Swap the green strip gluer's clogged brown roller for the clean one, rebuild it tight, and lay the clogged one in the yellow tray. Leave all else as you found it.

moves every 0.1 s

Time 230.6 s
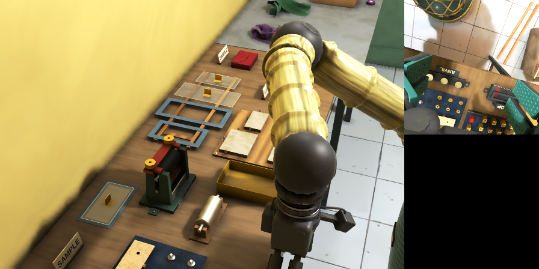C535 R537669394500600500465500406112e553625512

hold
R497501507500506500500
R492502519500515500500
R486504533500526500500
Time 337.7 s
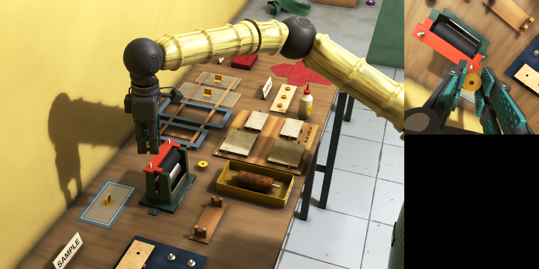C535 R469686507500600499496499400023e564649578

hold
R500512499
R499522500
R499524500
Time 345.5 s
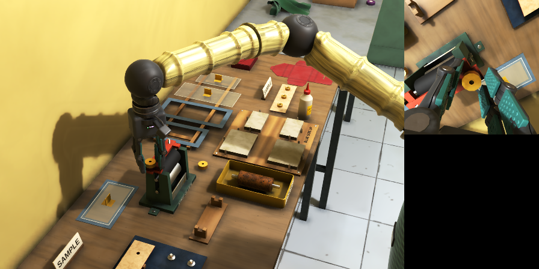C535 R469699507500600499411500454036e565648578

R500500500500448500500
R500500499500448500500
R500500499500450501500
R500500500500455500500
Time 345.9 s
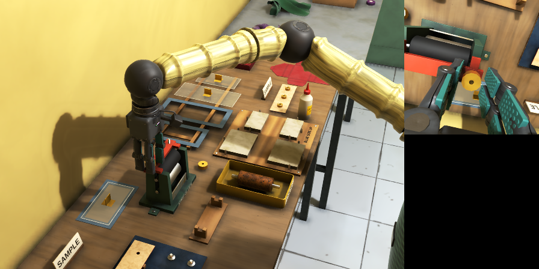C535 R469699507500600499468499405036e563653579

R500499500500469500500
R500500500500486500500
hold
R500500500500500500481
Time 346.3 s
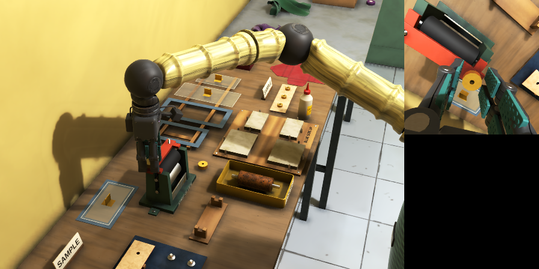C535 R469699507500600499497499400036e563654580

hold
hold
hold
hold
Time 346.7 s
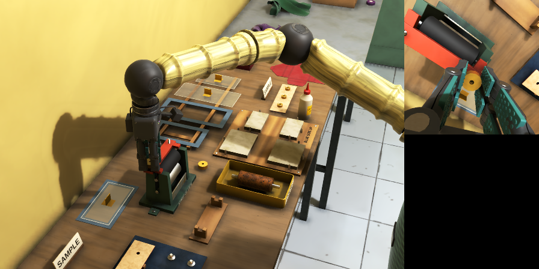C535 R469699507500600499497499400023e563654580

hold
R500500500500518500491
R500500500500536500500
R500500500500546500500e502493499
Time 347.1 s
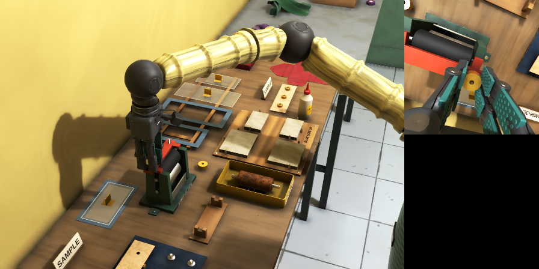C535 R469699507500600499471499404023e563653579

R500500500500550500500
R500500500500552500500
R500500500500552500500
R500500500500552500500
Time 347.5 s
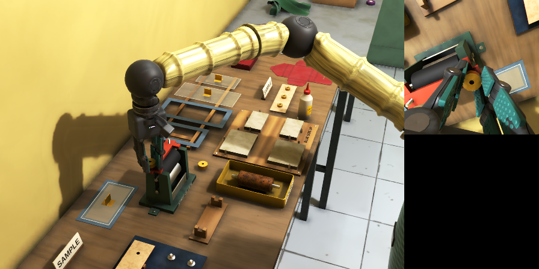C535 R469699507500600499409499459023e565648578

R500500500500552500500
R500500500500553500500
R500500500500552500500
R500500500500553500500
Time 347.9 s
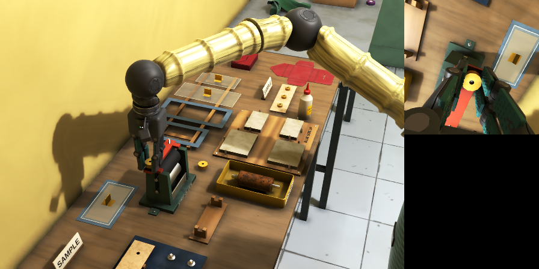C535 R469699507500600499404500527023e566642577

R499500500500553500500
R499500500500553499500
R499500500500553500500e503488494
R499500500500553500500
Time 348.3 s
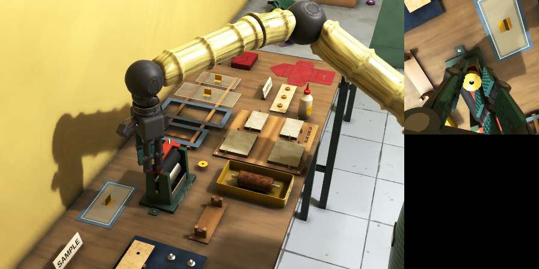C535 R469699507500600499460501592023e568636574

R499500500500552500500
R499500500500552500500
R499500500500554500500
R499500500500555500500
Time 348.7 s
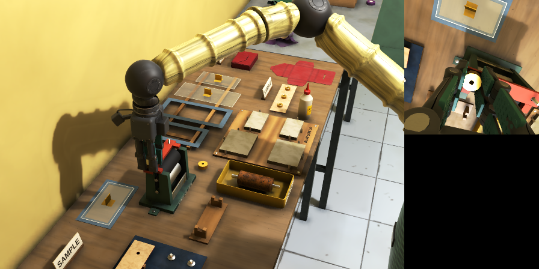C535 R469699506500600499528501596023e570629571

R499499501500555500500
R499499501500555500500
R499499501500556500500
R499499501500556500500
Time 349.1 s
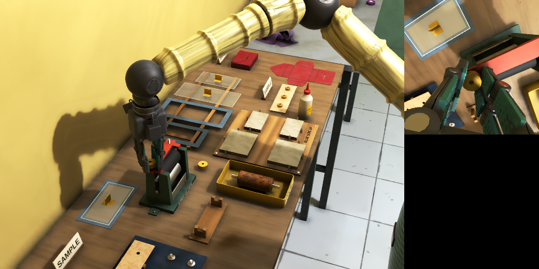C535 R469700506500600499590501545023e572621565

R499499501501555499500
R499499501501553499500
R499499501501548500500
R499499501500537500513
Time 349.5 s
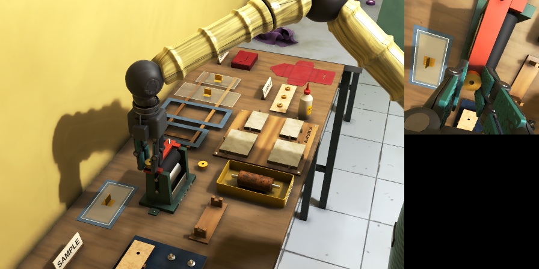C535 R469700506500600499592500462023e574613557

R499499501500519500500
hold
hold
R501500499501493500500
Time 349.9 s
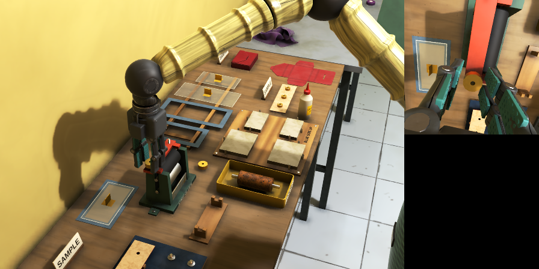C535 R469699507500600499589500454036e574611555

R501500499501477500500
R500500500500462500500
R500500501500452500500
R500500500500447500500
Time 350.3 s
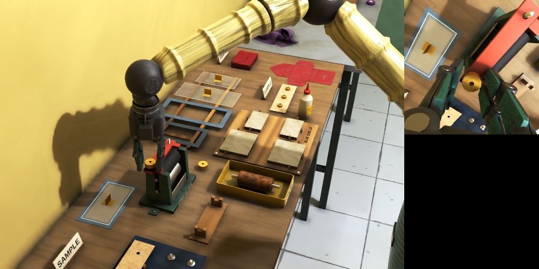C535 R469699507500600499600500501036e573617561

R500500499500445500500
R500501499500445500500
R500501500500445500500
R500500500500445500500
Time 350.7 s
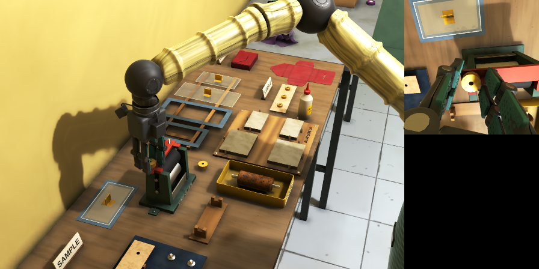C535 R469699507500600499559501581036e571625568

R500500499500445500500
R500500499500446500500
R500500500500446500500
R501500500500447500500
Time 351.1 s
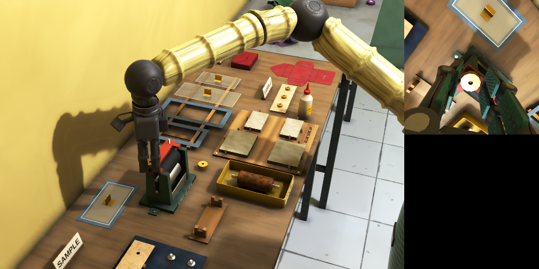C535 R469699507500600499492501600036e569633573

R500500499500448500500
R500501499500447500500
R500500500500447500500
R501500500500448500500
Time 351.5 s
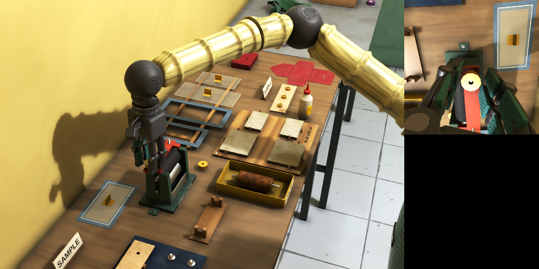C535 R469700507500600499423501564036e567640576

R500500499500448501500
R500501499500448500500
R500500499500448500500
R500500500500447500500
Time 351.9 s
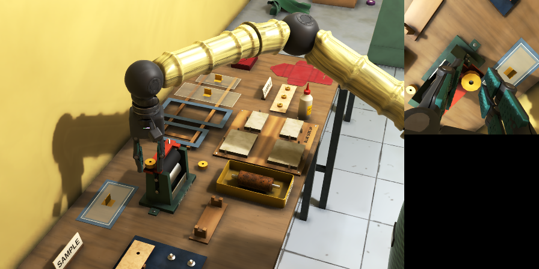C535 R469700507500600499402500482036e565646578

R500500500500448500500
R500500499500447500500
R500500499500447500500
R500500500500448501500
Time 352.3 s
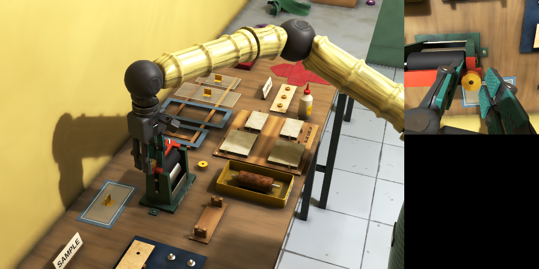C535 R469699507500600499444499417036e564651579

R500500500500451501500
R501500500501455500500
R500499499501468500500
R500500499500486500500
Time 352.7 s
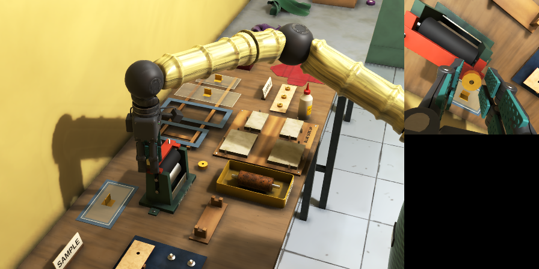C535 R469699506500600499496499400036e563654580

hold
R500500500500500500481
hold
hold
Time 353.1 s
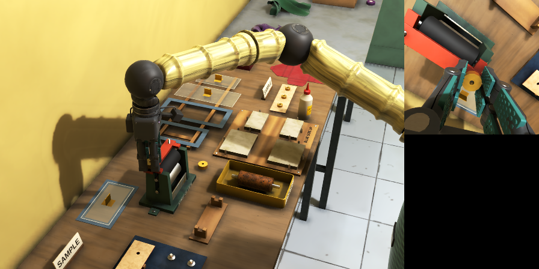C535 R469699507500600499497499400024e563655580

hold
hold
hold
R500500500500518500490
R500500500500535500500e501497500
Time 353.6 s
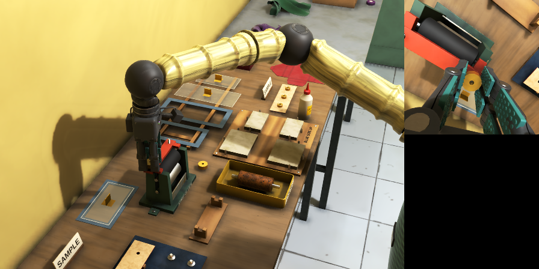C535 R469699507500600499493499400024e563654580

R500500500500545500500
R500500500500550500500
R500500500500552500500
R500500500500552500500
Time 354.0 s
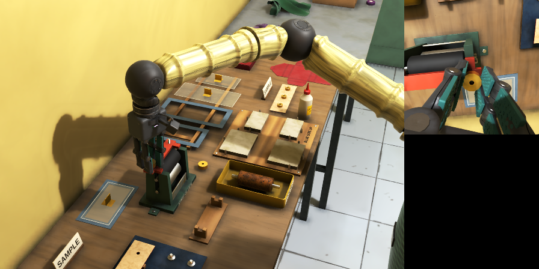C535 R469700507500600499425499434023e564650579

R500500500500553500500
R500500500500553499500
R499500500500553499500
R499500500500553500500
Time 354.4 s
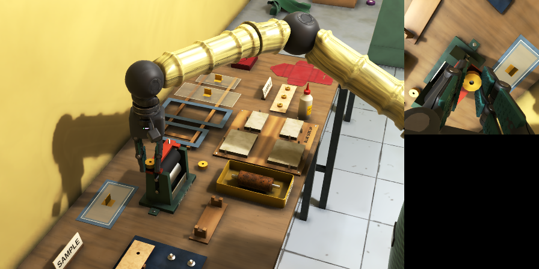C535 R469700507500600499400500498023e566645577

R499500500500552500500
R499500500500552500500
R499500500500553500500
R499499500500553500500
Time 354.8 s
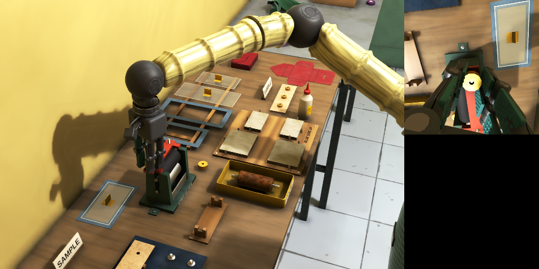C535 R469700507500600499435500576023e567638575

R499499500500553500500
R499499500500553500500
R499499500500553500500
R499499500500554500500
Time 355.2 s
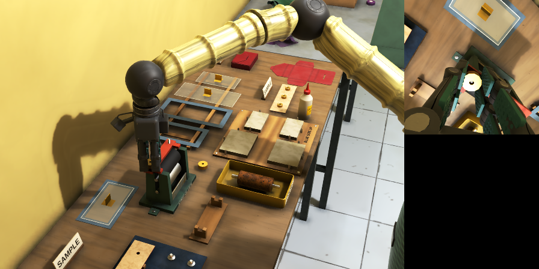C535 R469700506500600499508501600023e569631572

R499499501500555500500
R499499501500555500500e504485490
R499499501500555500500
R499499501500555500500
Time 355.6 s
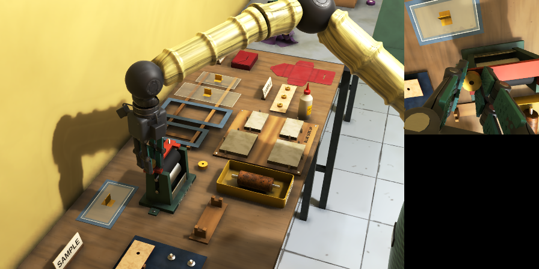C535 R469700506500600499579500562023e571624567

R499499501500555500500
R499499501500556500500
R499499501500553500500
R499499501500547500500
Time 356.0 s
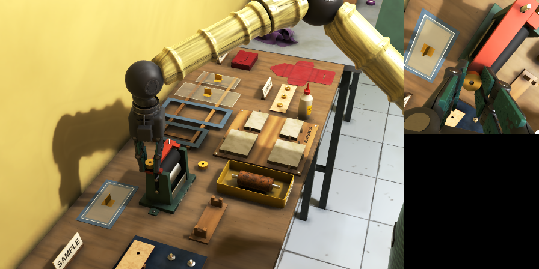C535 R469700506500600499599500485023e573616560

R499499501500537500513
R499499501501520500500
hold
hold
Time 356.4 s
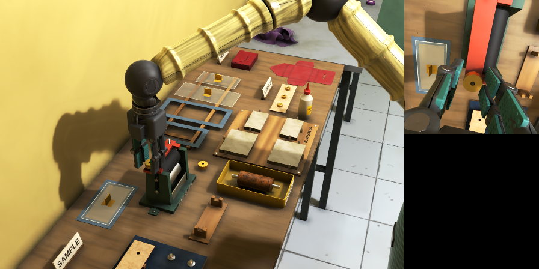C535 R469700507500600499588500452036e574612556

R501500499500493500500
R501500499500477500500
R500500500500462500500
R500500500500452500500
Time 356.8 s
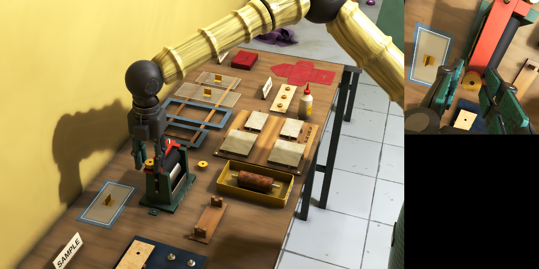C535 R469700507500600499598500482036e573615560

R500501499500447500500
R500500500500445500500
R500500500500444500500
R500500500500445500500
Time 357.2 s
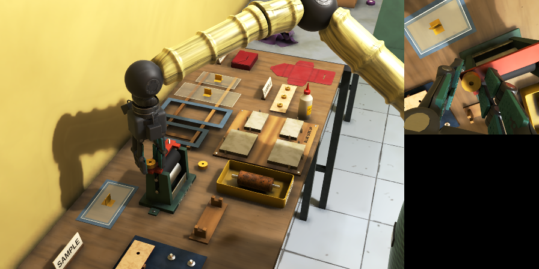C535 R469700507500600499587500550036e571624567

R500500499500445500500
R500500499500444500500
R500501500500445500500
R500500500500447500500
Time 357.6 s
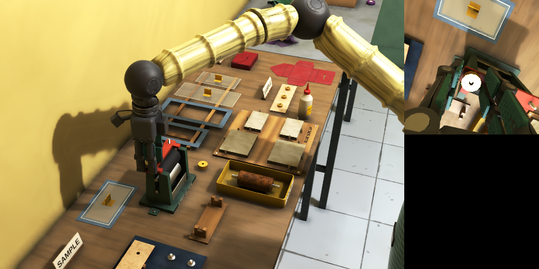C535 R469700507500600499512501599036e569632572

R500500499500448500500
R500500499500447500500
R500500500500447500500
R501500500500448500500
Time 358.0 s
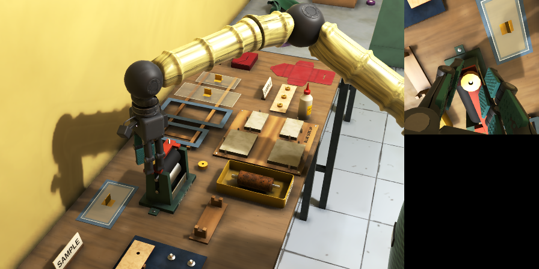C535 R469700507500600499446500584036e567639575

R500500500500447500500
R500500499500447500500
R500501499500447500500
R500500499500448500500
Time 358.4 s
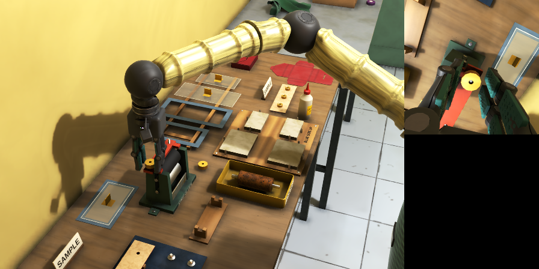C535 R469700507500600499401500511036e565645577

R500500500500448500500
R500500499500448500500
R501501500500448500500
R500500500500448500500
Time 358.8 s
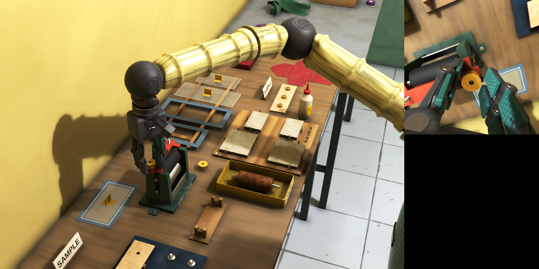C535 R469700507500600499422500438036e564650579

R500500500500447500500
R500500499500450500500
R500500499500455500500
R500499500500469501500
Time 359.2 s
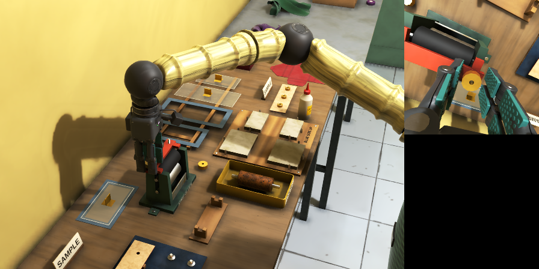C535 R469700507500600499484499401036e563654580

R500500500500486500500
R501500500500497500500
R500500499500500500477
hold
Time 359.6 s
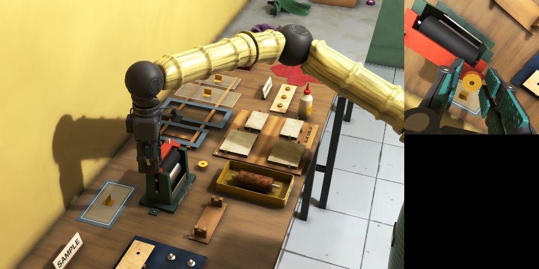C535 R469700507500600499497499400036e563655580

hold
hold
hold
hold
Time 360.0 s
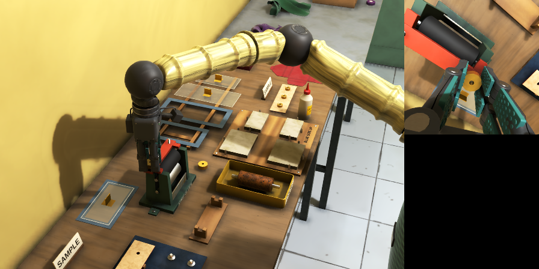C535 R469700507500600499497499400023e563655580

R500499500500516500500
R500499500500533500500e501496500
R500499500500544500500
R500499500500548500500
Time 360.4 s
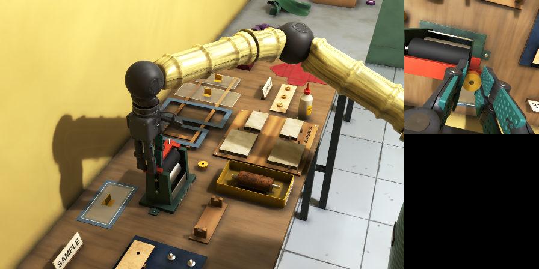C535 R469700507500600499457499410023e563653580

R500499500500550500500
R500499500500550500500
R500499500500551500500
R500499500500551500500
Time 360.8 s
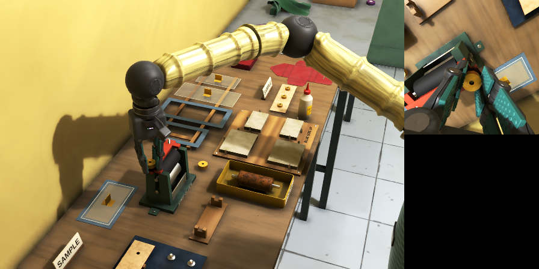C535 R469700507500600499404499473023e565648579

R500499500500551500500
R500499500500551500500
R499499500500551500500
R499499500500551500500e503490496
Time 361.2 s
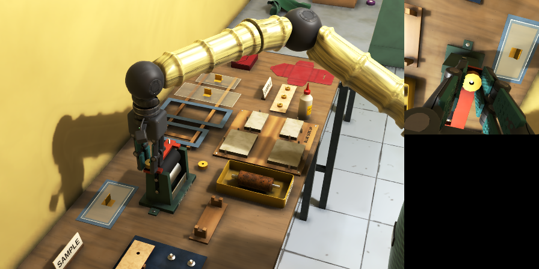C535 R469700507500600500408500538023e566642577

R499499500499551500500
R499499500499550500500
R499499500500551500500
R499499500500550500500
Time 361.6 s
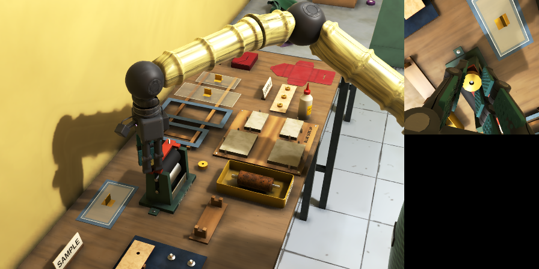C535 R469700507500600499469501595023e568637575

R499499500500546500500
R499498500500540500500
R499498500500529500500
R499498500500520500500
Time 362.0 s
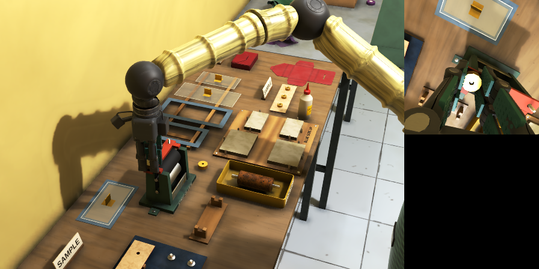C535 R469700506500600499520501598023e569632572

R499498501500517500500
R499498501500517500500
R499498500500517500500
R499498500500516500500
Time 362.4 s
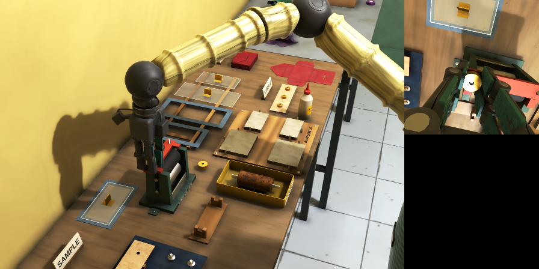C535 R469700506500600499543501590023e569630571

R499498500500513500500
R500500500500495500500
hold
hold
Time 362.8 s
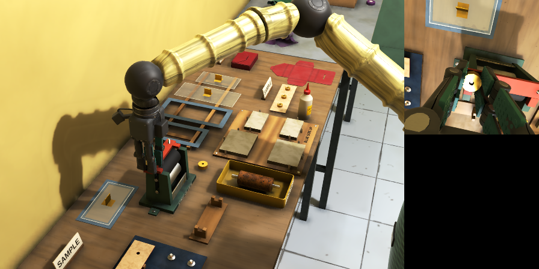C535 R469700506500600499542501591023e569629570

R500500500500499500500
hold
R500500500500502500500
R500500500500507500500
R500500500500511500500
R500500500500513500500
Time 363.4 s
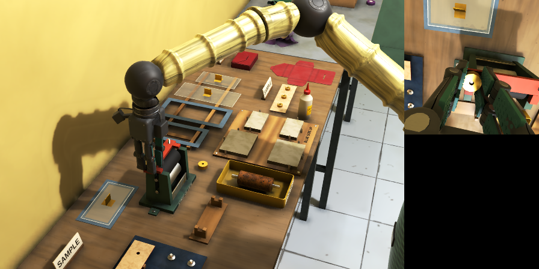C535 R469700506500600499546501589023e570629570

R500500500500514500500
R500500500500515500500
R500500500500512500500
R500500500500507500500
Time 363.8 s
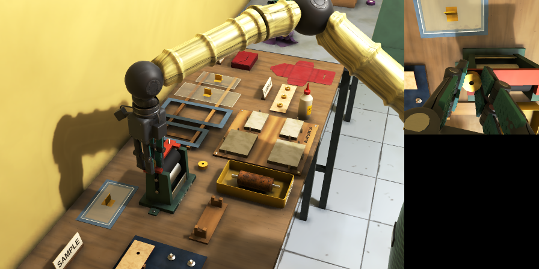C535 R469700506500600499561501579023e570627569

hold
hold
R500500500500503500519
hold
